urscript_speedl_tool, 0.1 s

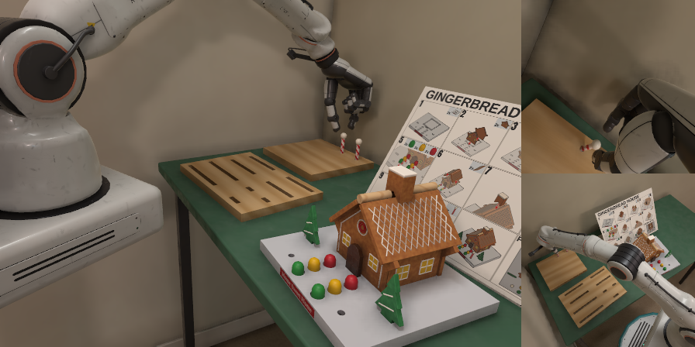R 254 292 1140, 7 99 -13, 87 0 49, 19, tips 21 38 177, 23 95 178, 8 62 106, -14 57 94, -31 55 85. Base. Camera 1181, 1 37 93, 100 -3 0

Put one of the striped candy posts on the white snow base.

speedl(in_tool([0.000, 0.000, 0.000, 0.00, 0.00, 0.00]), a=5)
rq_move(220)
set_thumb([0.000, 0.000, 0.000])
set_index([0.000, 0.000, 0.000])
set_middle([0.000, 0.000, 0.000])
set_ring([0.000, 0.000, 0.000])
set_little([0.000, 0.000, 0.000])
set_base([0.000, 0.000, 0.00])
